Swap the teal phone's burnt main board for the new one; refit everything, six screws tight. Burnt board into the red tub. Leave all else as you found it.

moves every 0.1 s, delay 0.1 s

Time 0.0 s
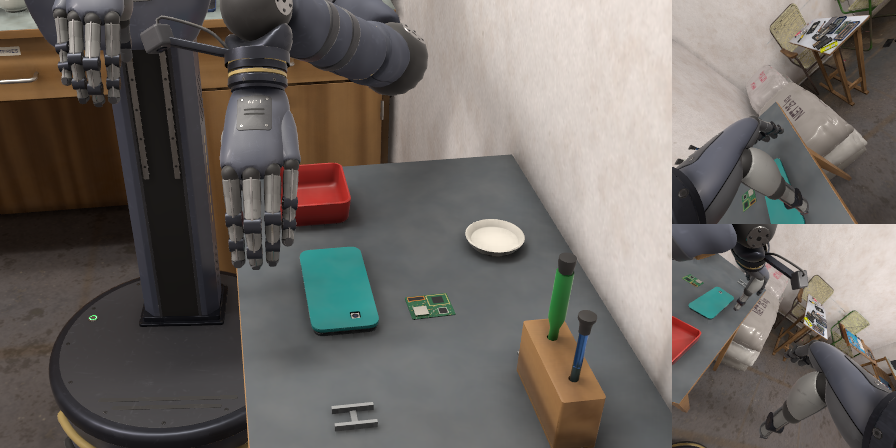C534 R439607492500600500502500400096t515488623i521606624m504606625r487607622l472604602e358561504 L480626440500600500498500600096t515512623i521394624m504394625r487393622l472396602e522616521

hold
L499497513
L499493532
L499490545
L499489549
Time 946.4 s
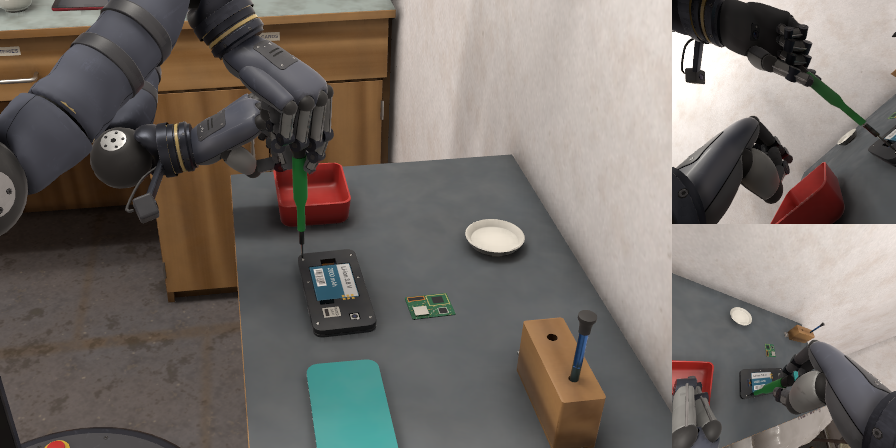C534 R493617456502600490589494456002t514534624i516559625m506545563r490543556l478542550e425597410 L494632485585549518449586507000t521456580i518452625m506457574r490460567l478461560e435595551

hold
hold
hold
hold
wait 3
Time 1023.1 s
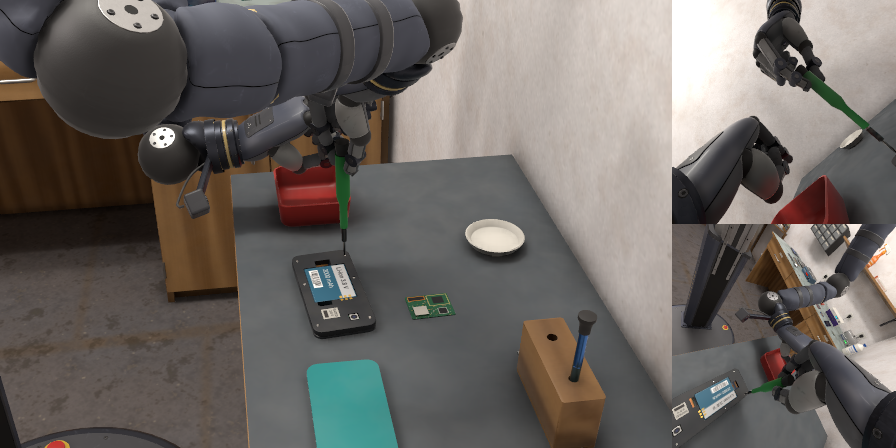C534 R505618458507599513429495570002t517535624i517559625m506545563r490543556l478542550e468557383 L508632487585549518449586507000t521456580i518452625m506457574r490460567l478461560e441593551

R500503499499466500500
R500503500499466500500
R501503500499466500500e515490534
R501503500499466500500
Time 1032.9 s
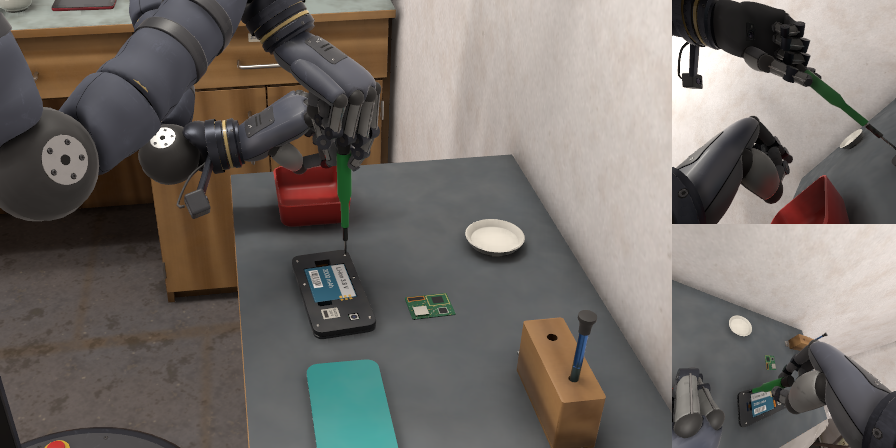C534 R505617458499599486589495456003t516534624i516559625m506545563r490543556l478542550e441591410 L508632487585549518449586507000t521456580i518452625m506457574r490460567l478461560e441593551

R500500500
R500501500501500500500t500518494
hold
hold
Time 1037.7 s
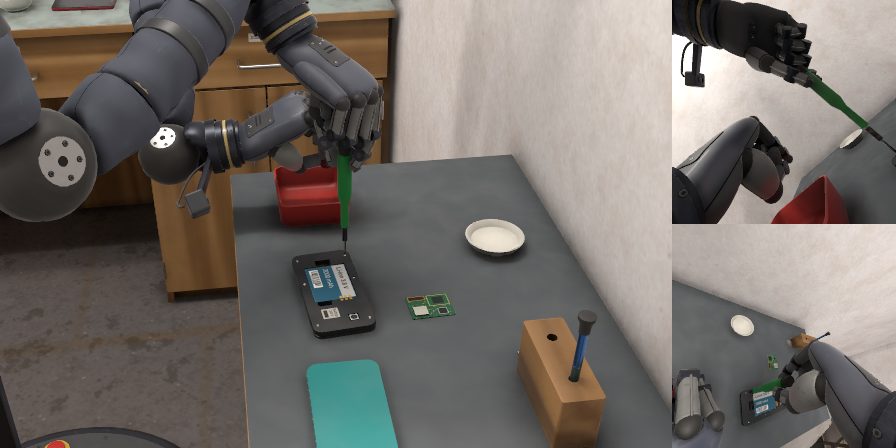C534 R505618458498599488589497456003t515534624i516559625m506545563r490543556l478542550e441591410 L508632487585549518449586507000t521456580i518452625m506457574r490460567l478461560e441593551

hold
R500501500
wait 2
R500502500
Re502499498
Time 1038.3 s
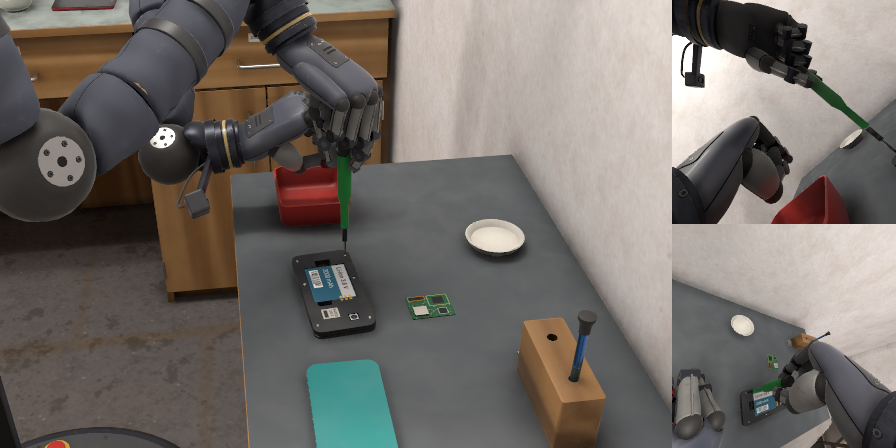C534 R505618458498599488590497456003t515534624i516559625m506545563r490543556l478542550e441591410 L508632487585549518449586507000t521456580i518452625m506457574r490460567l478461560e441593551

R500503500
R500503499500499500500
R499503499500493500500
R499503499499486500500
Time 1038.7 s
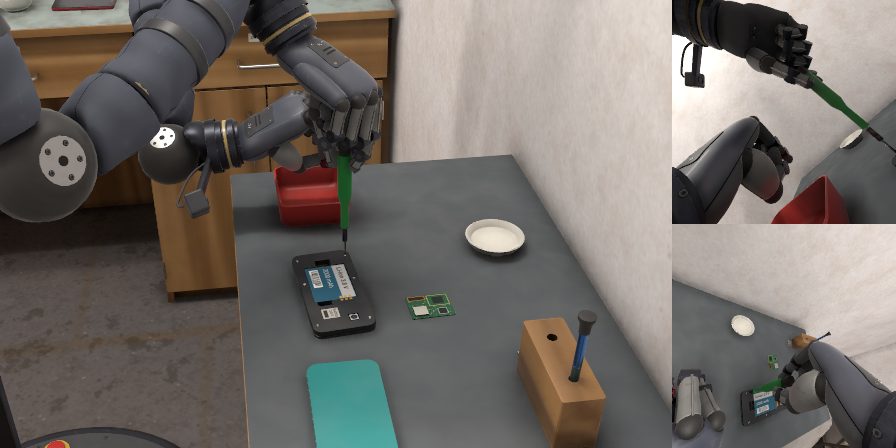C534 R505618458498599488590496457002t515534624i516559625m506545563r490543556l478542550e441591409 L508632487585549518449586507000t521456580i518452625m506457574r490460567l478461560e441593551

R499503499499477501500
R499503498500469501500
R499503498501466500500e499489459
R499503498500466500500
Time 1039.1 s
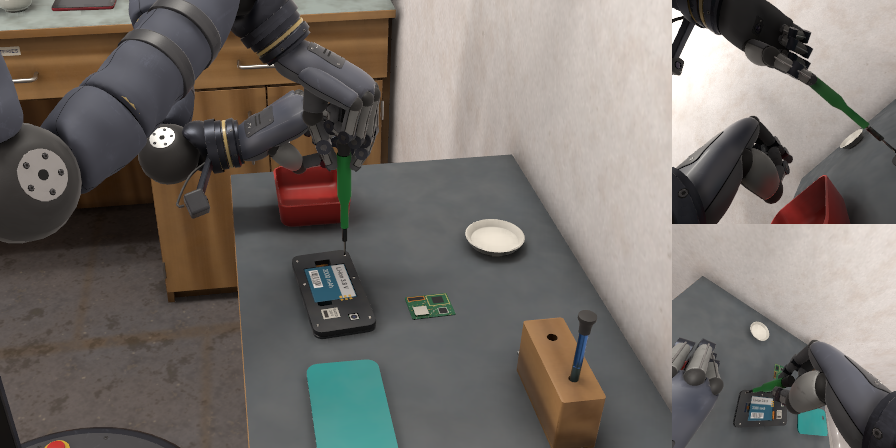C534 R505618458504599488600496498002t516535624i516559625m506545563r490543556l478542550e440588395 L508632487585549518449586507000t521456580i518452625m506457574r490460567l478461560e441593551

R499503498500466501500
R499503499500466501500
R499503499500466500500
R500503499501467500500e507476468
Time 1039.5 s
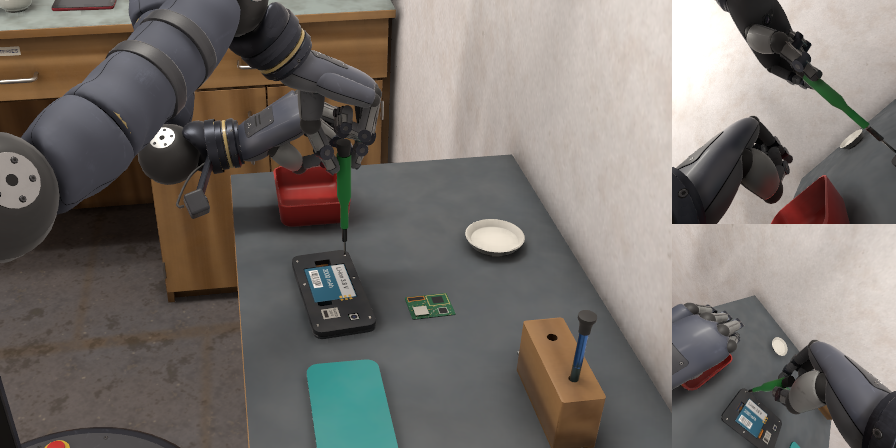C534 R505618458508599490591497540002t516534624i516559625m506545563r490543556l478542550e441583384 L508632487585549518449586507000t521456580i518452625m506457574r490460567l478461560e441593551

R500503498501472501500
R500503498500480501500
R500503499500489500500
hold
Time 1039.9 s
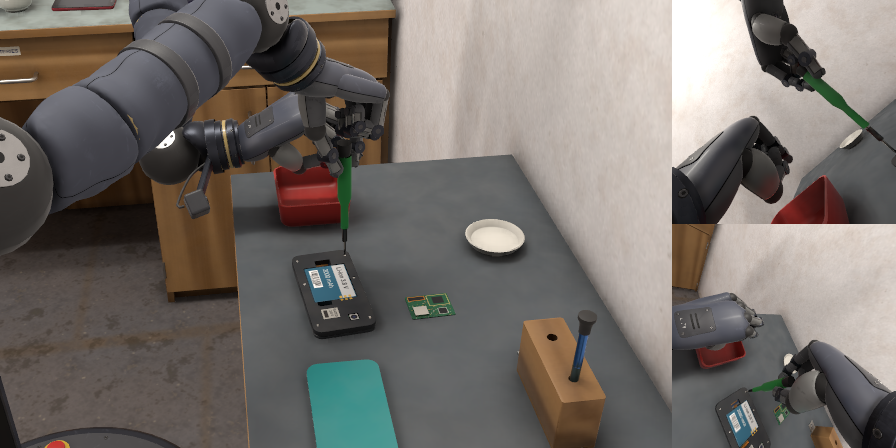C534 R505618457511599493572496570002t516534624i516559625m506545563r490543556l478542550e444575374 L508632486585549518449586507000t521456580i518452625m506457574r490460567l478461560e441593551

hold
R500503500500500501500
R500503499
hold
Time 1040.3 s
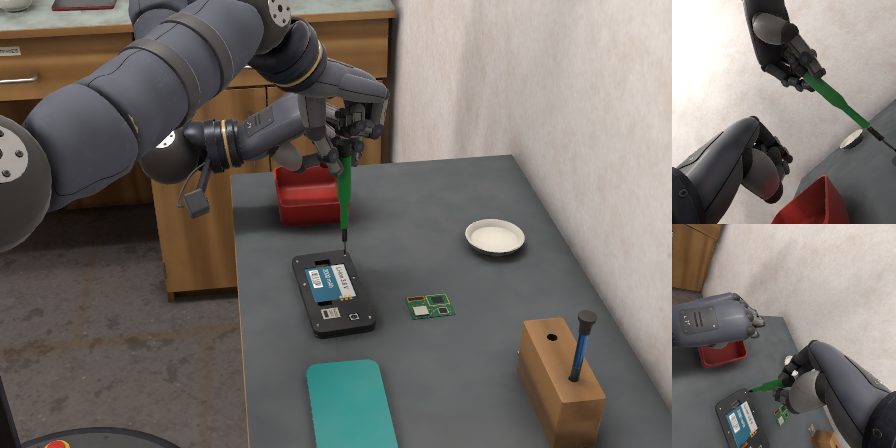C534 R505618458511599494571496571002t516534624i516559625m506545563r490543556l478542550e444574373 L508632487585549518449586507000t521456580i518452625m506457574r490460567l478461560e441593551

R500503499500499500500
R500503500500493500500
R500503499500485500500
R500503498499476501500
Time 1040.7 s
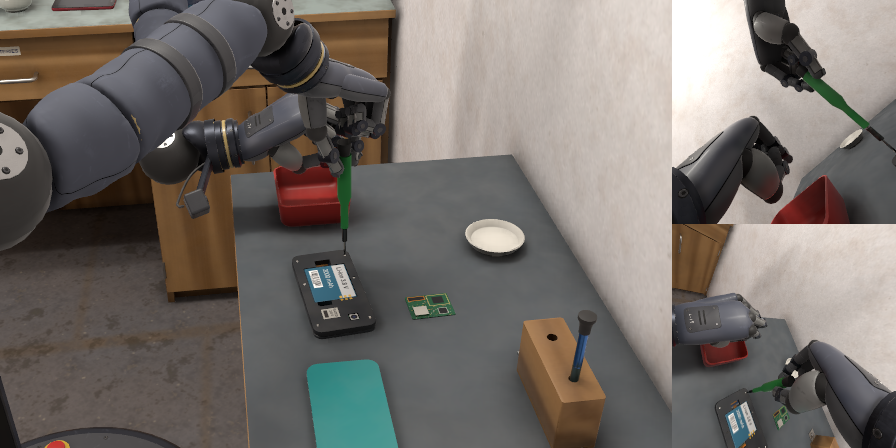C534 R505618458512599495565496576002t516535624i516559625m506545563r490543556l478542550e445573372 L508632487585549518449586507000t521456580i518452625m506457574r490460567l478461560e441593551

R500503498499470501500
R501503498500467501500
R501503499500466500500
R501503499500466500500
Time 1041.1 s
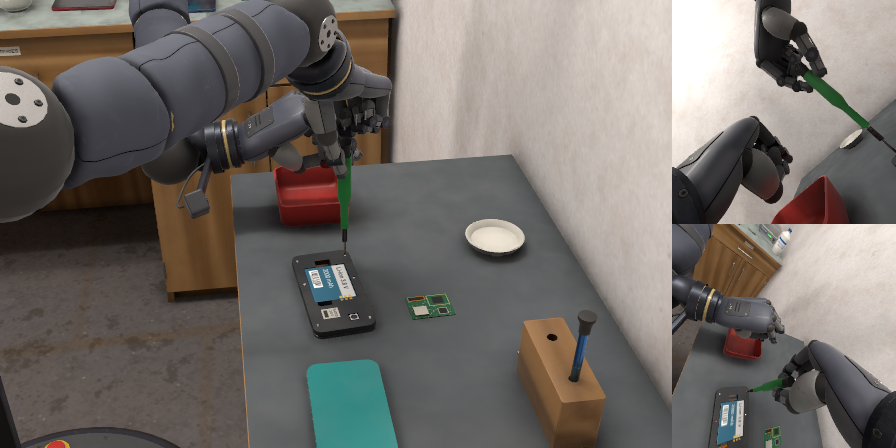C534 R506618457513599500521497598002t516534624i516559625m506545563r490543556l478542550e453562368 L508632487585549518449586507000t521456580i518452625m506457574r490460567l478461560e441593551

R501503499500466501500
R501503499500466501500
R501503499500467501500
R500503500500472500500
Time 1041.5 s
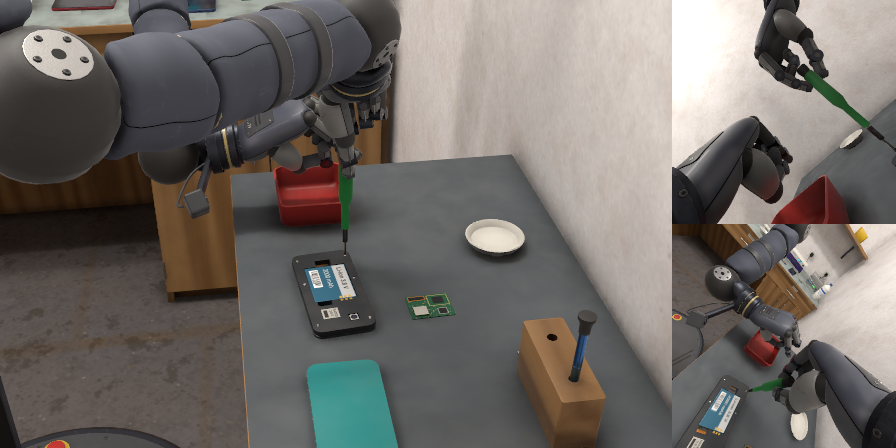C534 R506618457511599506478497598002t516534624i516559625m506545563r490543556l478542550e458559371 L508632487585549518449586507000t521456580i518452625m506457574r490460567l478461560e441593551

R500503500500479500500
R500503500500489501500
R500503499500496501500
hold
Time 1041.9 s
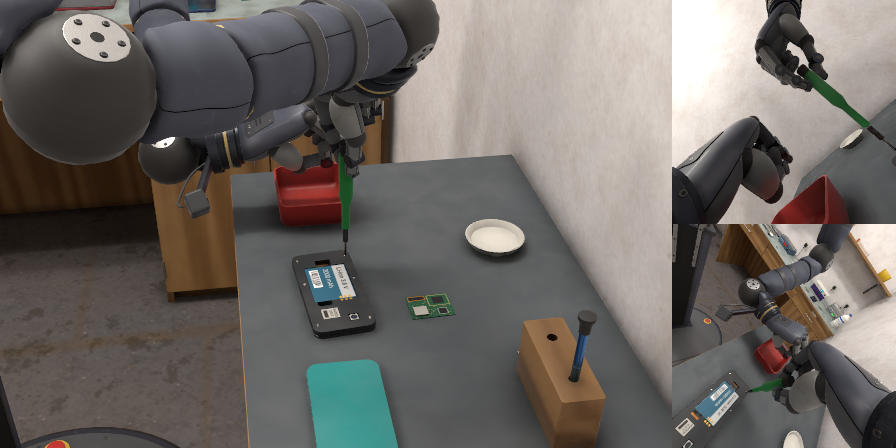C534 R506618458509599509455496589002t516534624i516559625m506545563r490543556l478542550e463559377 L508632487585549518449586507000t521456580i518452625m506457574r490460567l478461560e441593551

hold
R500501500
R500500500
R500498500
R500496500500502500500
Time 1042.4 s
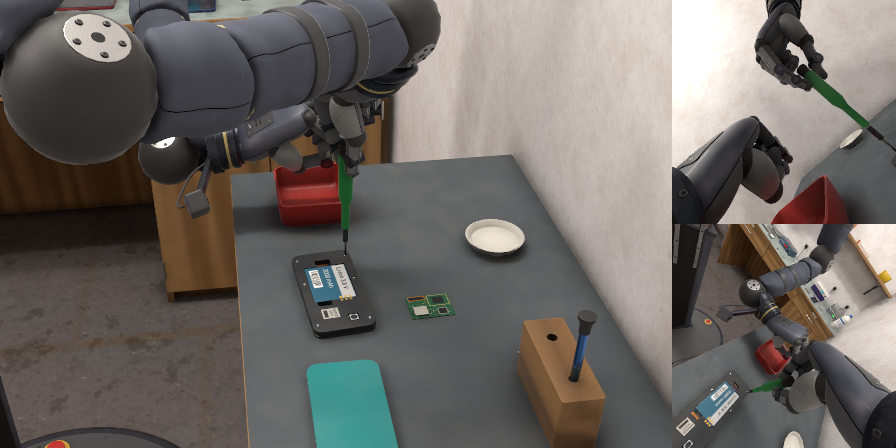C534 R506618458509599509455496589002t516534624i516559625m506545563r490543556l478542550e463559377 L508632487585549518449586507000t521456580i518452625m506457574r490460567l478461560e441593551

R500496501499512500500
R499498502499523500500
R498500501499533500500
R498500501499540500500e480506482
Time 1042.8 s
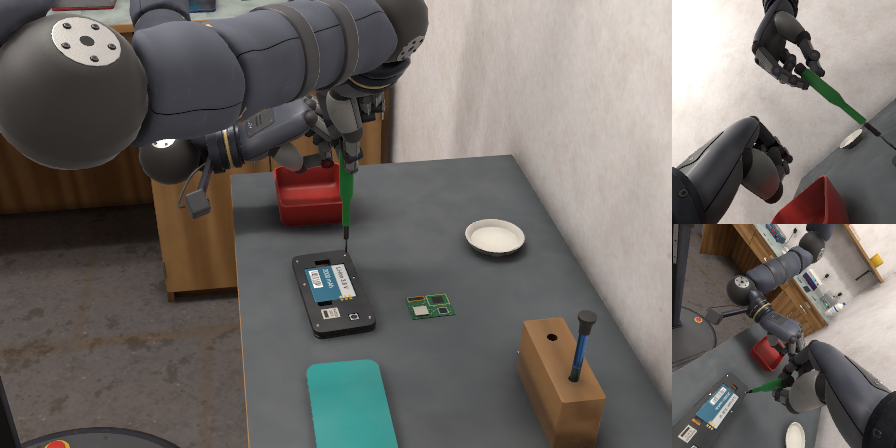C534 R506617458510599506471497596002t516534624i516559625m506545563r490543556l478542550e461559374 L508632487585549518449586507000t521456580i518452625m506457574r490460567l478461560e441593551

R499500501500542499500
R499500501500542499500
R500500501500542500500
R500500502500546500500
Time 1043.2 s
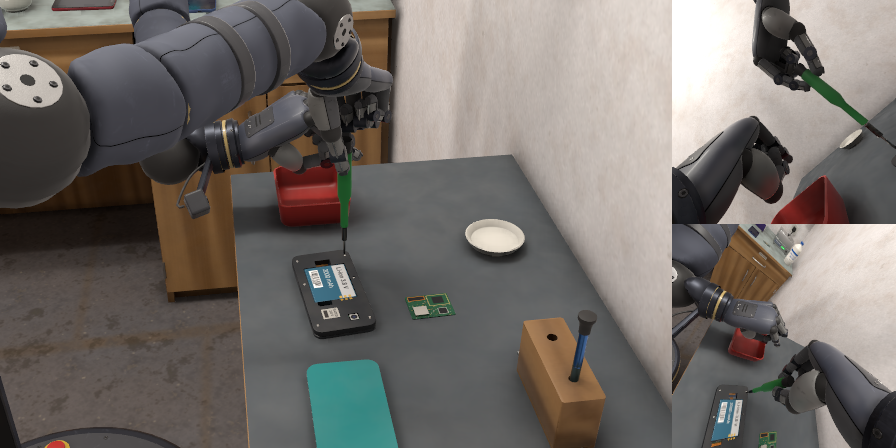C534 R505617458512599498530498595002t516534624i516559625m506545563r490543556l478542550e452562368 L508632486585549518449586507000t521456580i518452625m506457574r490460567l478461560e441593551

R501500502500551499500
R501499501500554499500
R501499500500556500500
R501500501499557500500
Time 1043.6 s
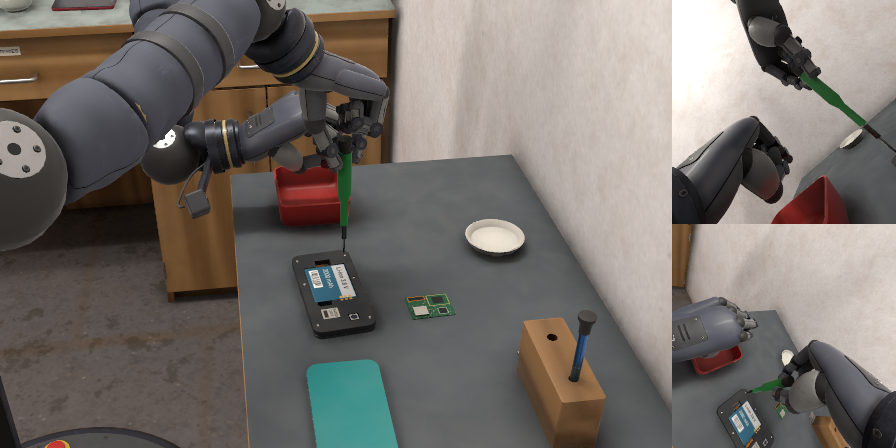C534 R506617458508599492585498552002t516534624i516559625m506545563r490543556l478542550e445576377 L508632487585549518449586507000t521456580i518452625m506457574r490460567l478461560e441593551

R501501501499557500500
R500501501499550500500
R500500500498539500500t501518494
R499500500498524501500
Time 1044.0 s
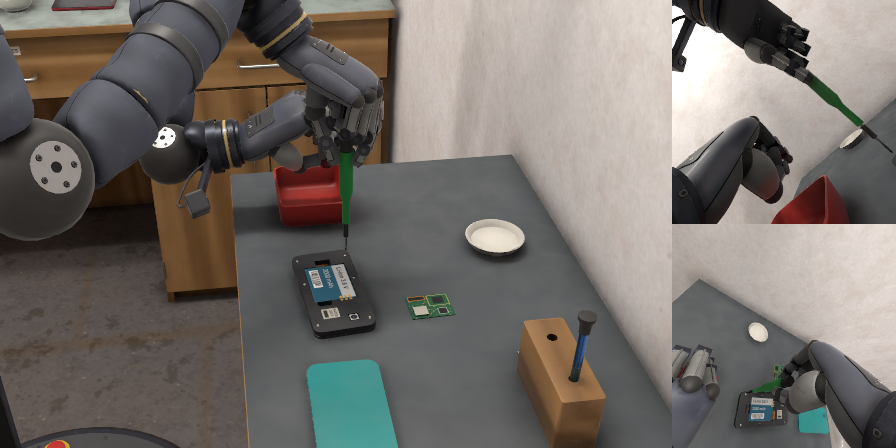C534 R506617458499599489595497469002t516534624i516559625m506545563r490543556l478542550e444589404 L508632487585549518449586507000t521456580i518452625m506457574r490460567l478461560e441593551

R499501500499510501500
R499502499
hold
R500501500
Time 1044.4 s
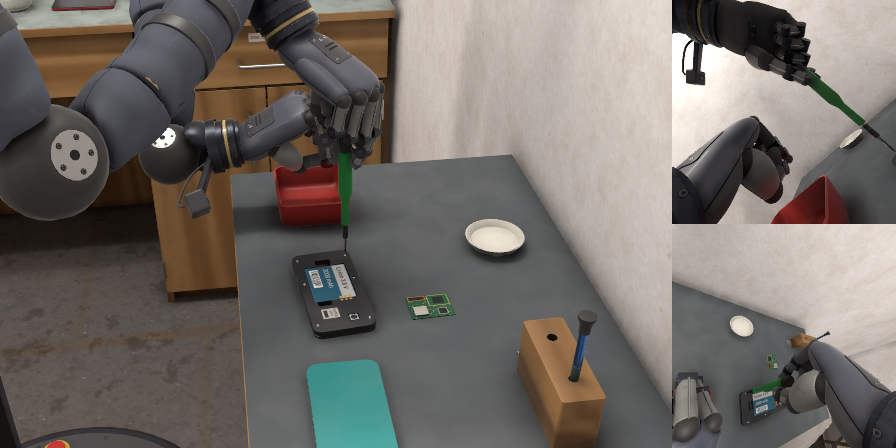C534 R506617458497599489589498455003t515534624i516559625m506545563r490543556l478542550e444590408 L508632487585549518449586507000t521456580i518452625m506457574r490460567l478461560e441593551

hold
hold
hold
hold
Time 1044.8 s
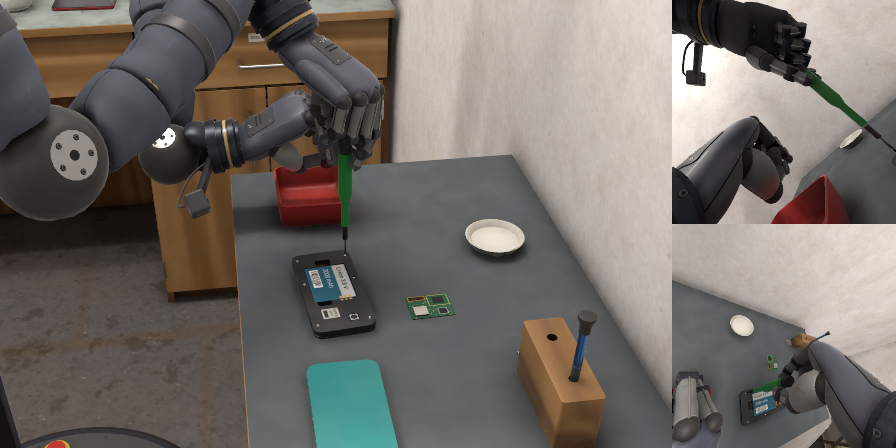C534 R506617458497599488589498455003t515534624i516559625m506545563r490543556l478542550e444590408 L508632487585549518449586507000t521456580i518452625m506457574r490460567l478461560e441593551

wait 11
R499501500
R499502500
R500503500
hold
R500501500
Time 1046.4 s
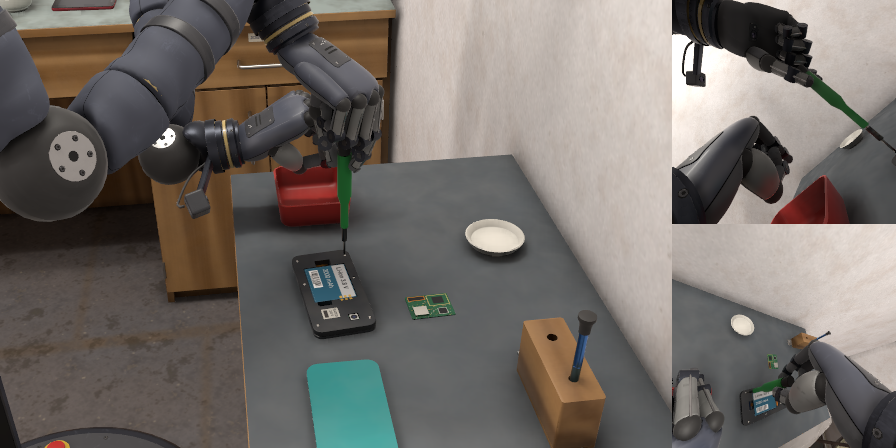C534 R506618458497599488589498455003t515534624i516559625m506545563r490543556l478542550e444590408 L508632487585549518449586507000t521456580i518452625m506457574r490460567l478461560e441593551

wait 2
R499499500
R499497500
R500498500
R501500500e503498498
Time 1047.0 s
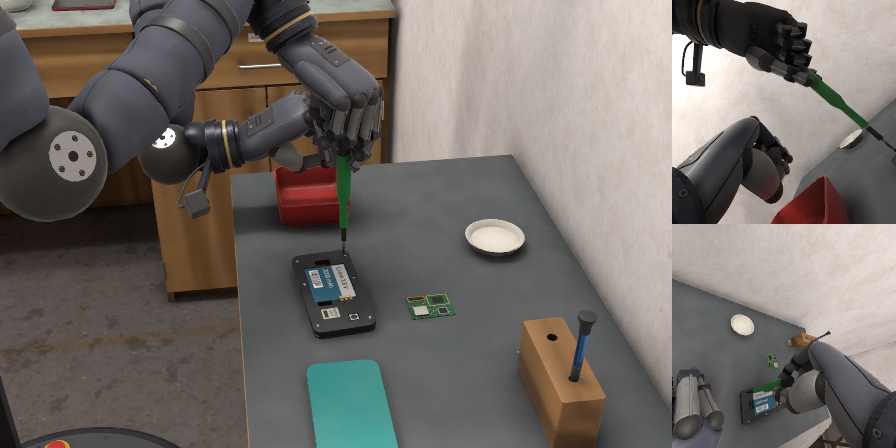C534 R505617458497599488589498455003t515534624i516559625m506545563r490543556l478542550e444590408 L508632487585549518449586507000t521456580i518452625m506457574r490460567l478461560e441593551

R500502500
R500502500
R500502500
hold
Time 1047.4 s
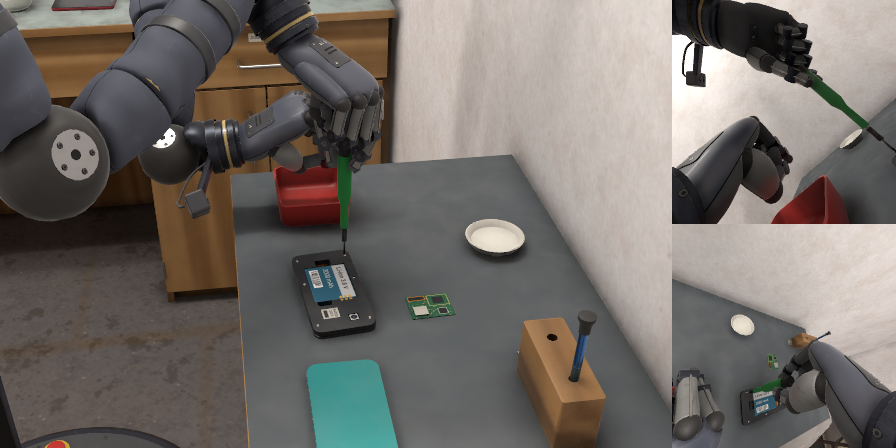C534 R505618458497599488589498455003t515534624i516559625m506545563r490543556l478542550e444589407 L508632487585549518449586507000t521456580i518452625m506457574r490460567l478461560e441593551

hold
R500499500
R500497500
R500498500
R500500500
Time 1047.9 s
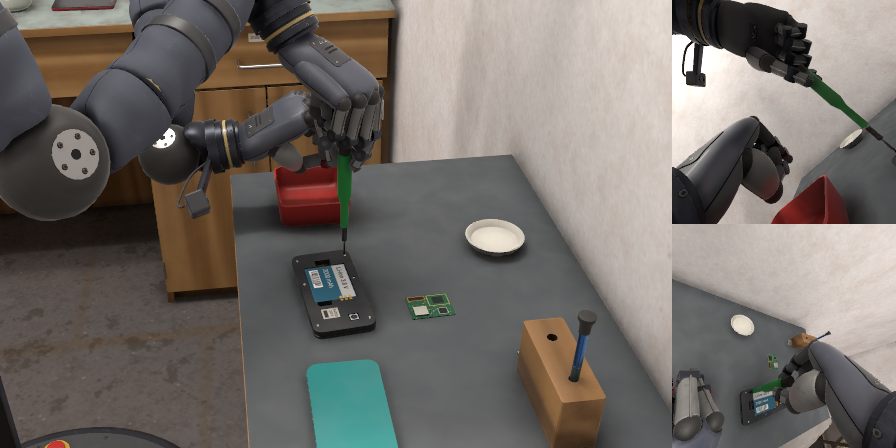C534 R505617458497599488589498455003t515534624i516559625m506545563r490543556l478542550e444589407 L508632487585549518449586507000t521456580i518452625m506457574r490460567l478461560e441593551

R500502500
R500503500
hold
hold
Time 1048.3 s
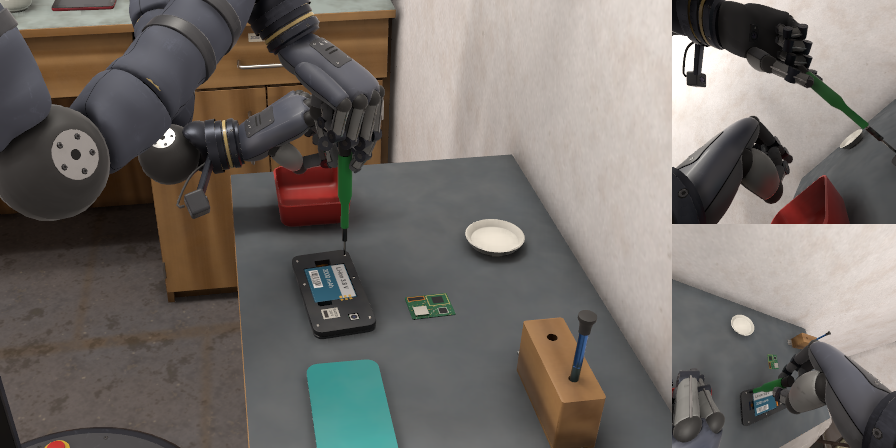C534 R506618458497599488589498455003t515534624i516559625m506545563r490543556l478542550e444589407 L508632487585549518449586507000t521456580i518452625m506457574r490460567l478461560e441593551

R500502500
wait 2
R499499500
R499498500
hold
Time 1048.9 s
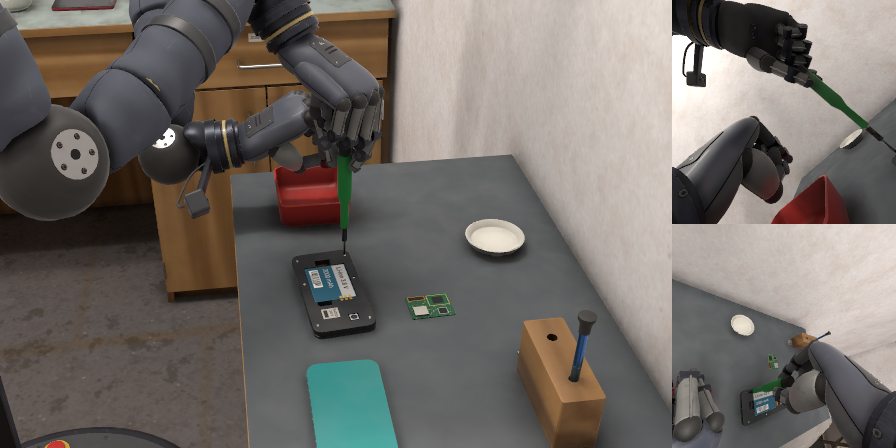C534 R505618458497599488589498455003t515534624i516559625m506545563r490543556l478542550e444589407 L508632487585549518449586507000t521456580i518452625m506457574r490460567l478461560e441593551

R500500500
R500501500
R500502500
R500502500t502519493i503483493
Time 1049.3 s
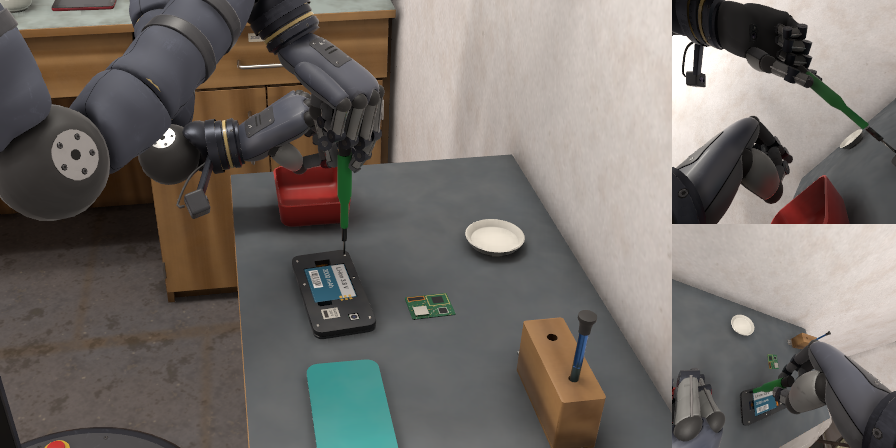C534 R505618458497599488589498455003t515534624i516559625m506545563r490543556l478542550e444589407 L508632487585549518449586507000t521456580i518452625m506457574r490460567l478461560e441593551

R500502500
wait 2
R500500500
R500498500
hold
R500500500
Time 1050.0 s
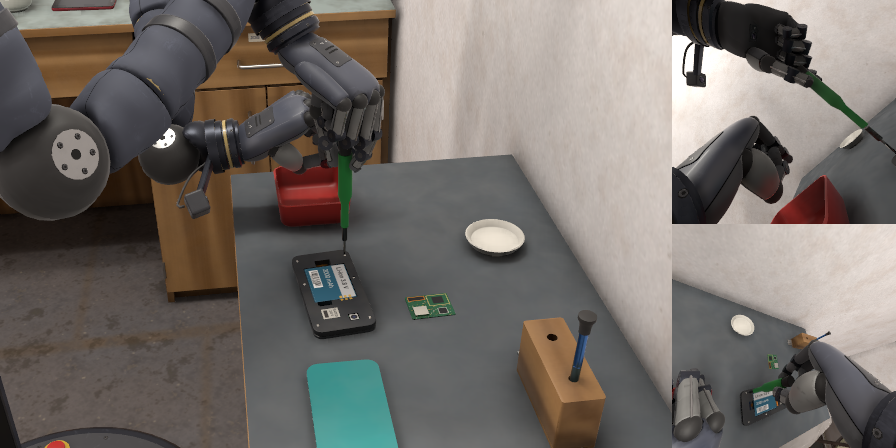C534 R506617458497599488589498455002t515535624i516559625m506545563r490543556l478542550e444589407 L508632487585549518449586507000t521456580i518452625m506457574r490460567l478461560e441593551

hold
R499502500
R500502500
hold
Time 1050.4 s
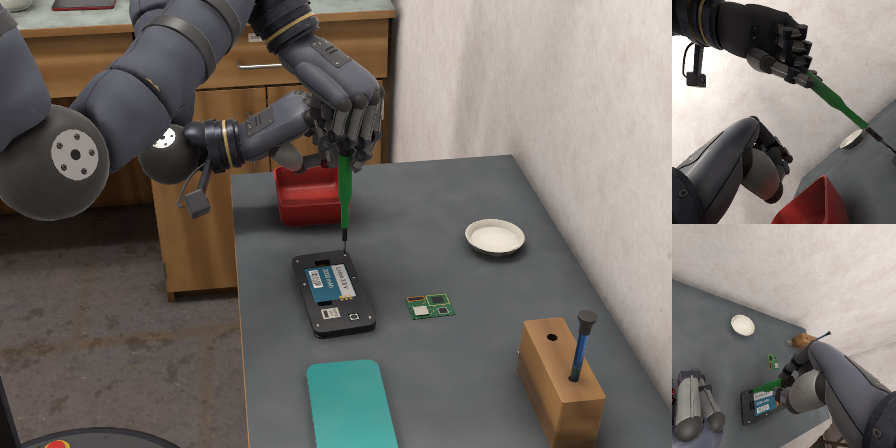C534 R506618458497599488589498455002t515535624i516559625m506545563r490543556l478542550e444589407 L508632487585549518449586507000t521456580i518452625m506457574r490460567l478461560e441593551

hold
R500500500
R500498499
hold
R500500500
R499502500
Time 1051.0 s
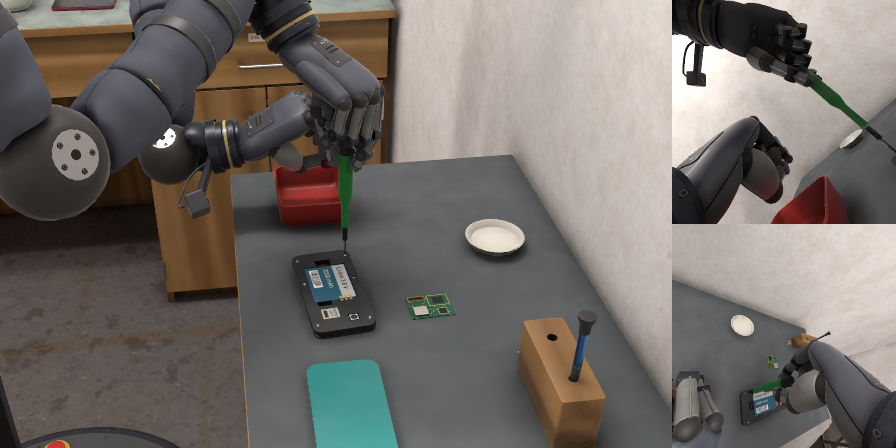C534 R506617458497599488589498455002t515535624i516559625m506545563r490543556l478542550e444589407 L508632487585549518449586507000t521456580i518452625m506457574r490460567l478461560e441593551

R499502500
R500502500
hold
R500502500
hold
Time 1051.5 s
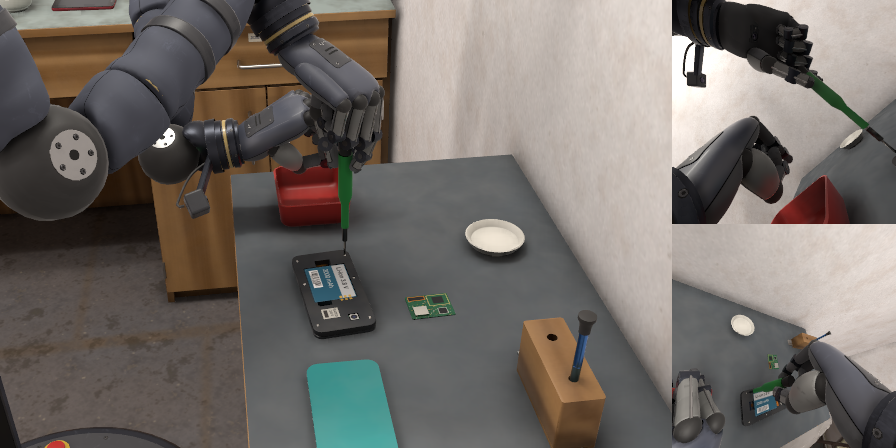C534 R506618458497599489589497455002t515535624i516559625m506545563r490543556l478542550e444589407 L508632487585549518449586507000t521456580i518452625m506457574r490460567l478461560e441593551

hold
R500500500
R500498500
hold
R500500500
R499502500
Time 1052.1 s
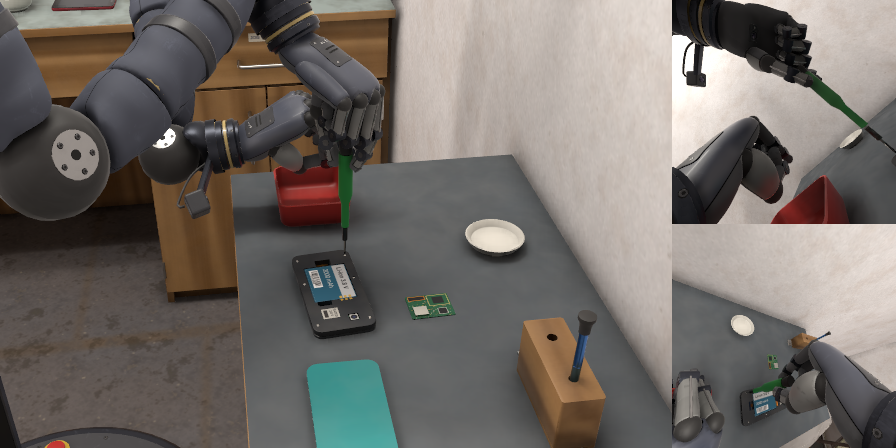C534 R506618458497599488589498455002t515535624i516559625m506545563r490543556l478542550e444589407 L508632487585549518449586507000t521456580i518452625m506457574r490460567l478461560e441593551

R499502500
R500502500
hold
hold
R500502499
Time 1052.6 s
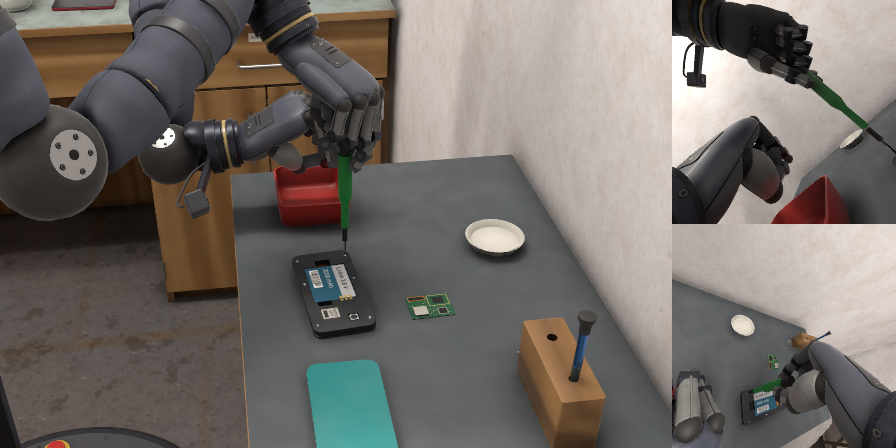C534 R506618458497599488589497455002t515535624i516559625m506545563r490543556l478542550e444589407 L508632487585549518449586507000t521456580i518452625m506457574r490460567l478461560e441593551

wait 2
R499500500
R500498500
R500499500
R500500500
R500502500t503519493
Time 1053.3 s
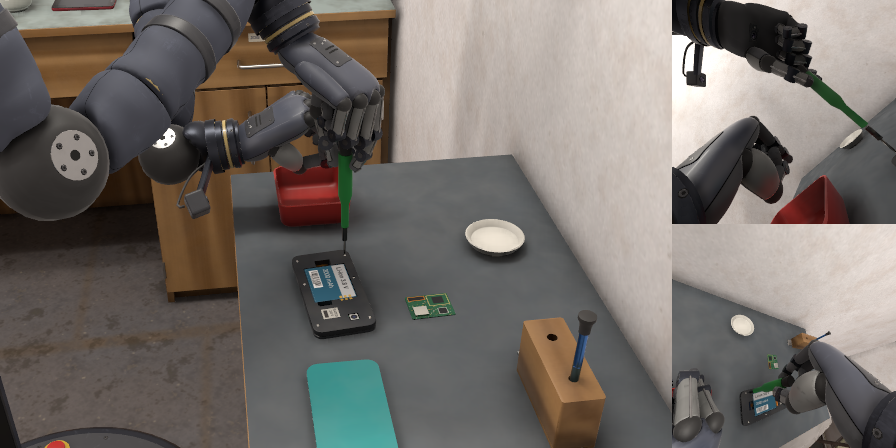C534 R506618458497599488589498455002t515535624i516559625m506545563r490543556l478542550e444590407 L508632487585549518449586507000t521456580i518452625m506457574r490460567l478461560e441593551

R500502500
R500502500
hold
hold
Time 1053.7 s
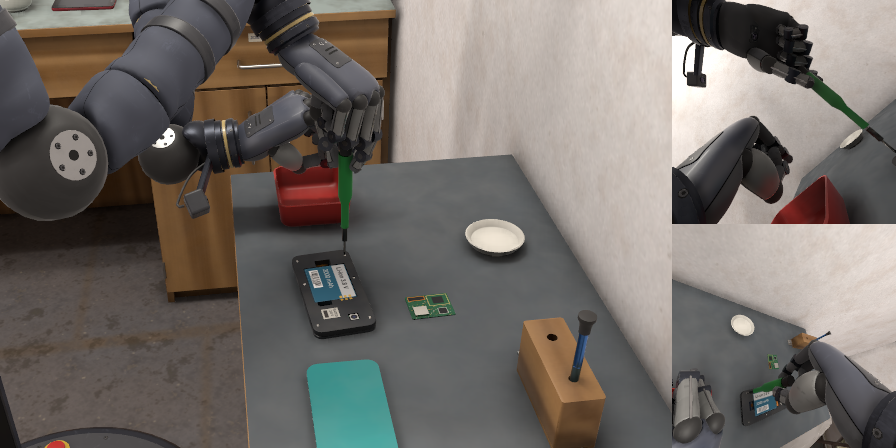C534 R506618458497599488589497455002t516535624i516559625m506545563r490543556l478542550e444590407 L508632487585549518449586507000t521456580i518452625m506457574r490460567l478461560e441593551

R500500500
R499498500
R500499499
R500501500
R500502500
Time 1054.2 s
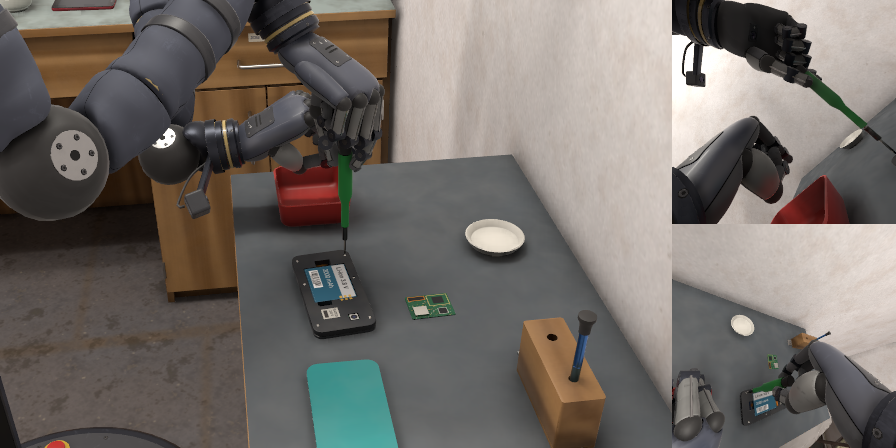C534 R506618458497599488589498455002t516535624i516559625m506545563r490543556l478542550e444590407 L508632487585549518449586507000t521456580i518452625m506457574r490460567l478461560e441593551

R500502500
hold
R500503500
hold
hold
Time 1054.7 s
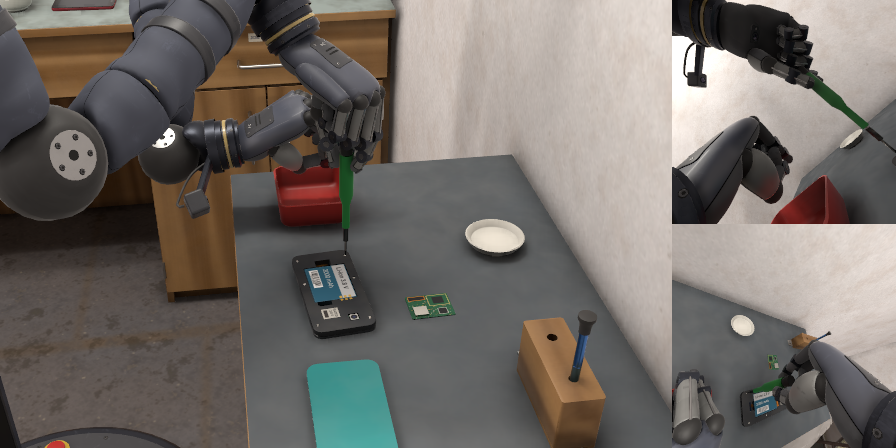C534 R506618458497599489589497455002t516535624i516559625m506545563r490543556l478542550e444590408 L508632487585549518449586507000t521456580i518452625m506457574r490460567l478461560e441593551

hold
R499500499
R499498499
hold
R500500500
R500502500
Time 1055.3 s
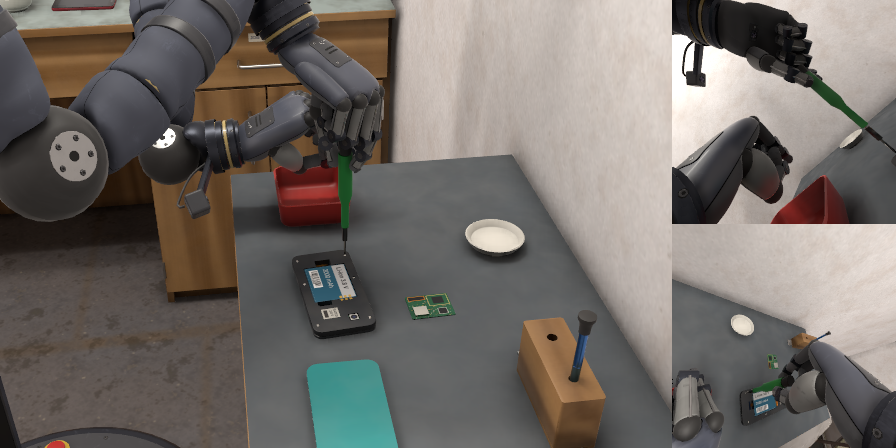C534 R506618458497599488589498455002t516535624i516559625m506545563r490543556l478542550e444590407 L508632487585549518449586507000t521456580i518452625m506457574r490460567l478461560e441593551

hold
R500502500
R500503500
hold
hold
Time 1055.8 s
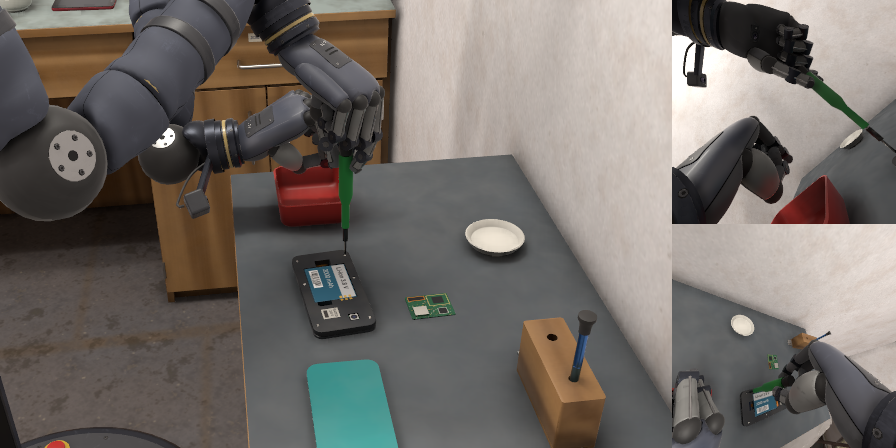C534 R506618458497599489589497455002t516535624i516559625m506545563r490543556l478542550e444590408 L508632487585549518449586507000t521456580i518452625m506457574r490460567l478461560e441593551

R499500500
R500498500
R500499500
R500500500
R499502500
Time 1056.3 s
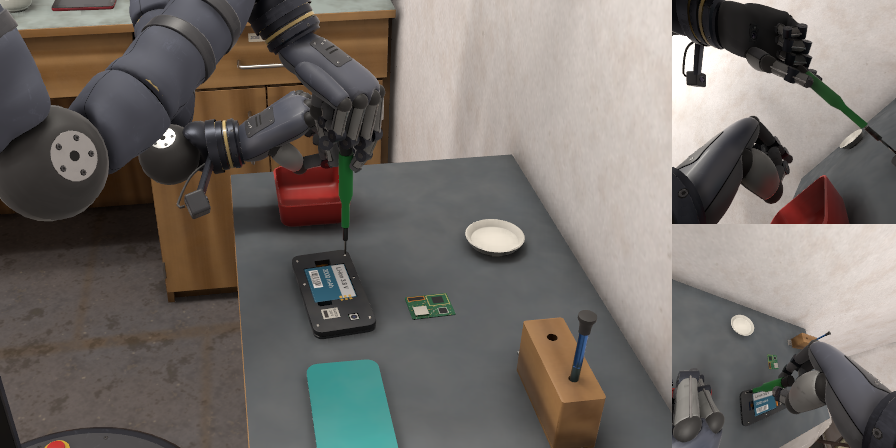C534 R506618458497599488589498455002t516535624i516559625m506545563r490543556l478542550e444590408 L508632487585549518449586507000t521456580i518452625m506457574r490460567l478461560e441593551

R500502500e502498497
R500502500
R500503499
hold
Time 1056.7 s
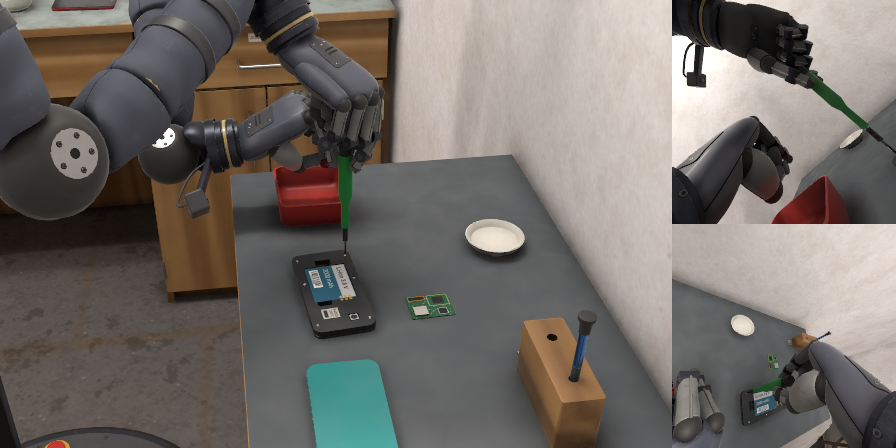C534 R506618458497599488589497455002t516535624i516559625m506545563r490543556l478542550e444589407 L508632487585549518449586507000t521456580i518452625m506457574r490460567l478461560e441593551

hold
hold
R500500500
R500498500
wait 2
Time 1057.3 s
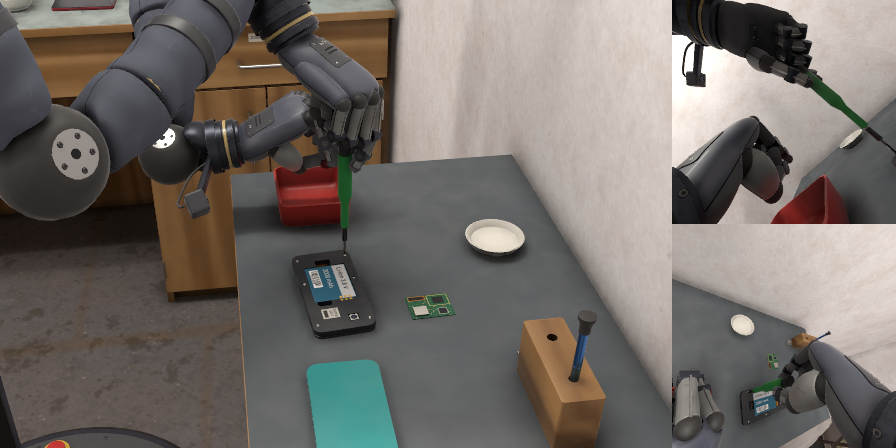C534 R505618458497599488589498455002t516535624i516559625m506545563r490543556l478542550e444589407 L508632487585549518449586507000t521456580i518452625m506457574r490460567l478461560e441593551

hold
hold
hold
hold
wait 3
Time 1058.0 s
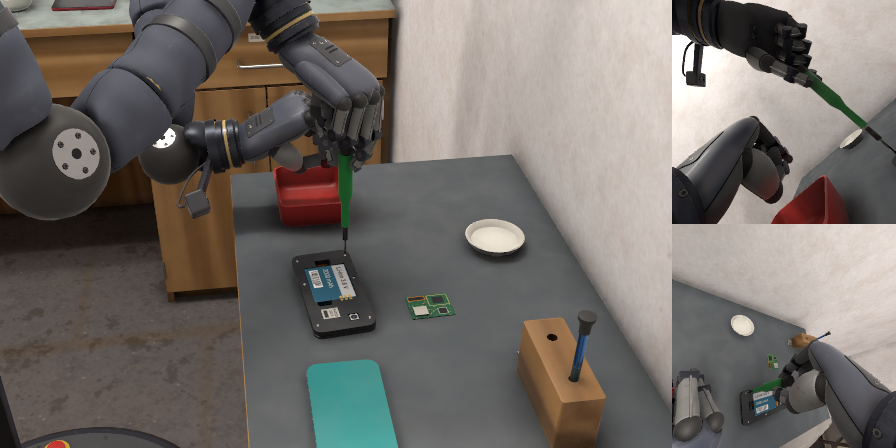C534 R506617458497599488589498455002t516535624i516559625m506545563r490543556l478542550e444589407 L508632487585549518449586507000t521456580i518452625m506457574r490460567l478461560e441593551

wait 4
R500500499
hold
R499501499
R499502500
R500502500t501518493
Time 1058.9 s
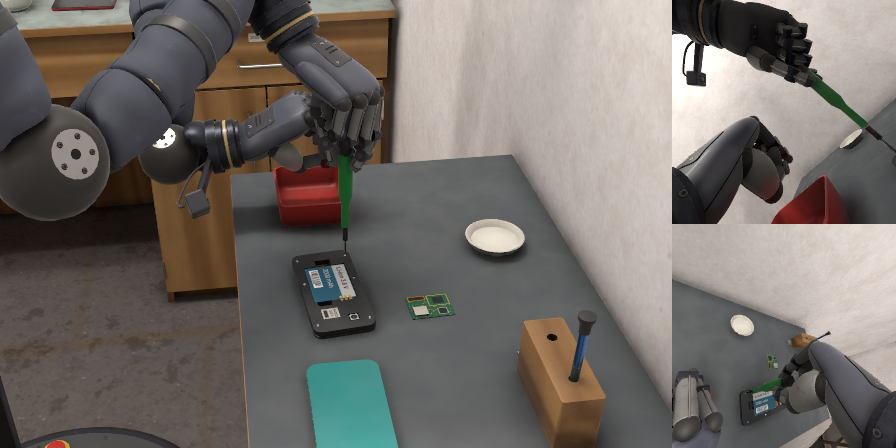C534 R505618458497599488589498455002t516535624i516559625m506545563r490543556l478542550e444589407 L508632487585549518449586507000t521456580i518452625m506457574r490460567l478461560e441593551

hold
hold
R500499500
R500498500
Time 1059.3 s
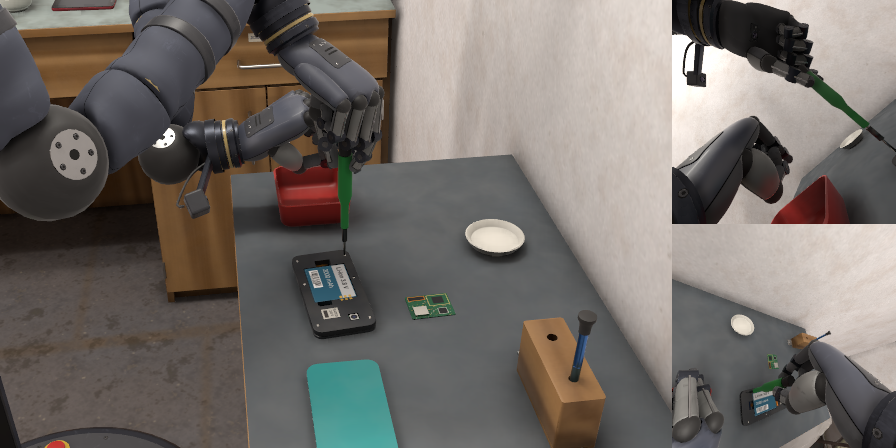C534 R505618458497599488589498455002t515535624i516559625m506545563r490543556l478542550e444589407 L508632487585549518449586507000t521456580i518452625m506457574r490460567l478461560e441593551

hold
R500500500
R500501500
R500502500
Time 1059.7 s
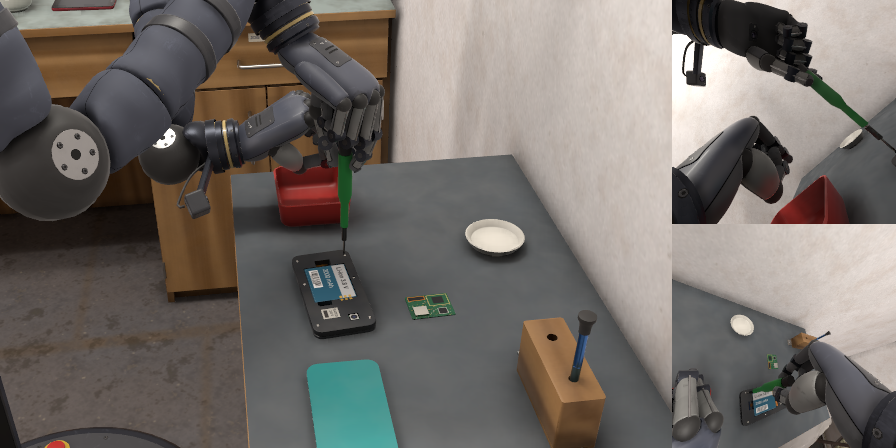C534 R506617458497599488589498455002t515535624i516559625m506545563r490543556l478542550e444589407 L508632487585549518449586507000t521456580i518452625m506457574r490460567l478461560e441593551

R500502500
hold
R499502500
hold
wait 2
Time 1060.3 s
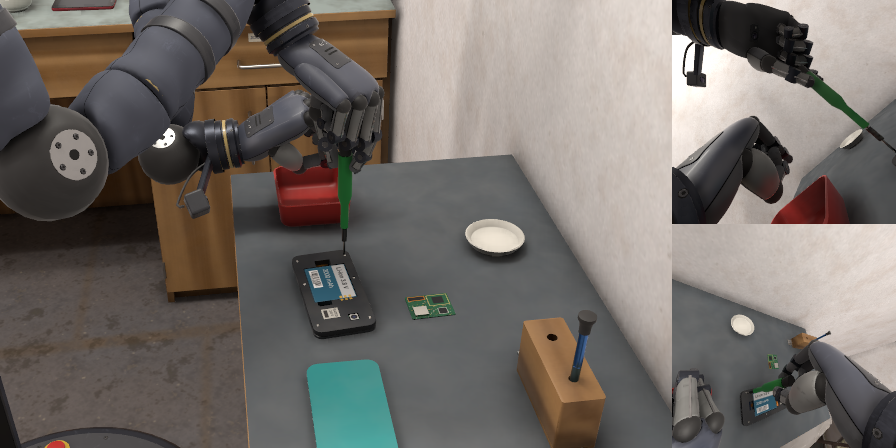C534 R505618458497599489589497455002t515535624i516559625m506545563r490543556l478542550e444589407 L508632487585549518449586507000t521456580i518452625m506457574r490460567l478461560e441593551

R500499500
R500498500
hold
R500500500
R500501500
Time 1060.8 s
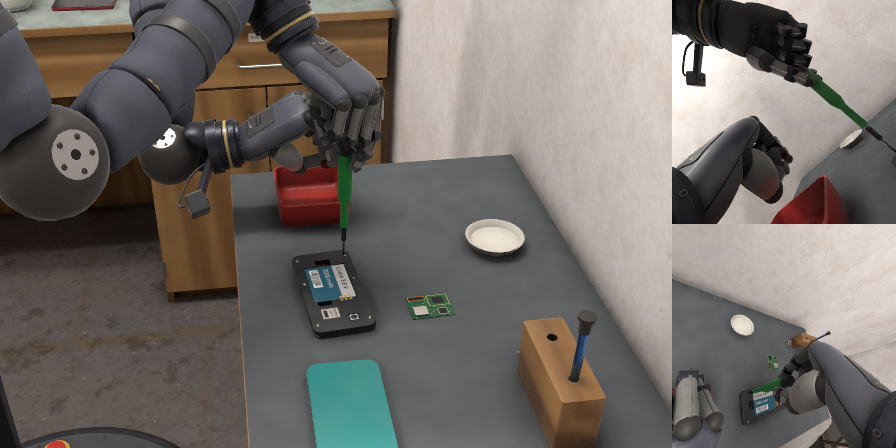C534 R506618458497599488589498455002t515535624i516559625m506545563r490543556l478542550e444589407 L508632487585549518449586507000t521456580i518452625m506457574r490460567l478461560e441593551

R500502500
R500502500
R500502500
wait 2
R500499499
